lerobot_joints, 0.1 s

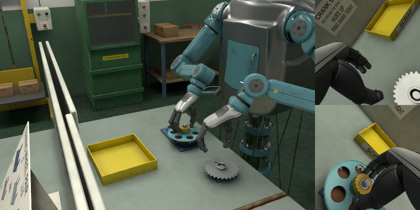R joints 44 13 -76 109 7 -92 71, 395 23 78, 0 1 -100, 99 14 0, 52, tips 15 14 124, 21 80 125, 4 80 125. L joints 14 57 -19 127 42 -69 27, 424 283 143, 0 0 -100, -97 26 0, 52, tips 15 -13 124, 21 -80 126, 4 -81 125. Torso joints 358. Base. Camera 880 951 624, -34 -85 -39, -92 39 -3
{"right_j1.pos": 44.2, "right_j2.pos": 12.9, "right_j3.pos": -76.3, "right_j4.pos": 109.3, "right_j5.pos": 6.5, "right_j6.pos": -92.0, "right_j7.pos": 71.3, "right_grip.pos": 54, "right_thumb_x.pos": 15.0, "right_thumb_y.pos": 13.6, "right_thumb_z.pos": 124.3, "right_index_x.pos": 21.4, "right_index_y.pos": 80.3, "right_index_z.pos": 125.4, "right_middle_x.pos": 3.6, "right_middle_y.pos": 80.1, "right_middle_z.pos": 125.0, "left_j1.pos": 13.7, "left_j2.pos": 56.9, "left_j3.pos": -19.0, "left_j4.pos": 126.7, "left_j5.pos": 42.2, "left_j6.pos": -69.4, "left_j7.pos": 27.2, "left_grip.pos": 55, "left_thumb_x.pos": 15.4, "left_thumb_y.pos": -13.1, "left_thumb_z.pos": 124.4, "left_index_x.pos": 21.0, "left_index_y.pos": -80.4, "left_index_z.pos": 125.6, "left_middle_x.pos": 4.2, "left_middle_y.pos": -80.5, "left_middle_z.pos": 125.4, "t1.pos": 358.2, "forward.pos": 0.0, "left.pos": 0.0, "turn_left.pos": 0.0}

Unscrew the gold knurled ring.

{"right_j1.pos": 40.7, "right_j2.pos": 2.7, "right_j3.pos": -73.5, "right_j4.pos": 101.1, "right_j5.pos": -2.5, "right_j6.pos": -109.1, "right_j7.pos": 87.8, "right_grip.pos": 39, "right_thumb_x.pos": 15.0, "right_thumb_y.pos": 19.6, "right_thumb_z.pos": 124.3, "right_index_x.pos": 21.4, "right_index_y.pos": 74.9, "right_index_z.pos": 125.4, "right_middle_x.pos": 4.1, "right_middle_y.pos": 75.9, "right_middle_z.pos": 125.0, "left_j1.pos": 13.7, "left_j2.pos": 56.9, "left_j3.pos": -19.0, "left_j4.pos": 126.6, "left_j5.pos": 42.2, "left_j6.pos": -69.4, "left_j7.pos": 27.2, "left_grip.pos": 55, "left_thumb_x.pos": 15.4, "left_thumb_y.pos": -12.9, "left_thumb_z.pos": 124.4, "left_index_x.pos": 21.0, "left_index_y.pos": -81.1, "left_index_z.pos": 125.6, "left_middle_x.pos": 4.2, "left_middle_y.pos": -81.0, "left_middle_z.pos": 125.3, "t1.pos": 358.4, "forward.pos": 0.1, "left.pos": 0.0, "turn_left.pos": 0.0}
